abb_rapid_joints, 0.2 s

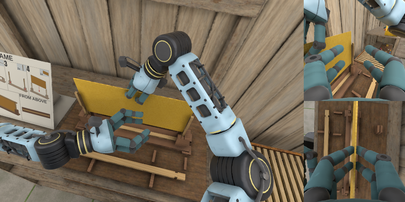R joints 90 29 -61 83 100 -96 53, 516 -54 280, 4 44 -90, 100 6 7, 0, tips 19 -6 131, 19 7 130, -19 5 130, -19 -9 130. L joints 59 34 -71 136 7 -42 149, 405 -111 282, 54 -84 -3, -84 -54 0, 40, tips 18 28 131, 19 -28 131, -19 -28 131, -19 28 131. Torso joints 671. Base. Camera 189 -160 679, 62 8 -78, 22 -97 7
T_ROB_R: MoveAbsJ [90.4,29.1,-61.1,83.3,99.7,-96.0,53.1], vmax, fine, tool0;
T_ROB_R: g_MoveTo 0.0;
T_ROB_R: Set_thumb [18.6,-5.9,130.5];
T_ROB_R: Set_index [18.6,7.4,130.5];
T_ROB_R: Set_middle [-18.6,5.1,129.8];
T_ROB_R: Set_ring [-18.6,-8.9,129.9];
T_ROB_L: MoveAbsJ [58.9,34.0,-70.8,136.4,7.0,-42.2,149.5], vmax, fine, tool0;
T_ROB_L: g_MoveTo 40.1;
T_ROB_L: Set_thumb [18.3,28.0,130.6];
T_ROB_L: Set_index [18.6,-28.3,130.9];
T_ROB_L: Set_middle [-18.6,-27.9,131.1];
T_ROB_L: Set_ring [-18.6,28.0,131.1];
Set_torso [671.1];
Set_base [0.0,0.0,0.0];

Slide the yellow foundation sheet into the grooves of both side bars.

T_ROB_R: MoveAbsJ [85.1,31.5,-62.3,87.6,97.1,-92.0,52.6], vmax, fine, tool0;
T_ROB_R: Set_thumb [18.6,5.6,125.1];
T_ROB_R: Set_index [18.6,-11.7,120.1];
T_ROB_R: Set_middle [-18.6,-6.3,124.5];
T_ROB_R: Set_ring [-18.6,7.2,121.8];
T_ROB_L: MoveAbsJ [58.9,34.0,-70.8,136.4,6.9,-42.2,149.5], vmax, fine, tool0;
T_ROB_L: Set_thumb [18.4,27.9,130.6];
T_ROB_L: Set_index [18.6,-28.6,130.8];
T_ROB_L: Set_middle [-18.6,-28.4,131.1];
T_ROB_L: Set_ring [-18.6,28.0,131.0];
Set_base [-0.1,0.0,0.0];
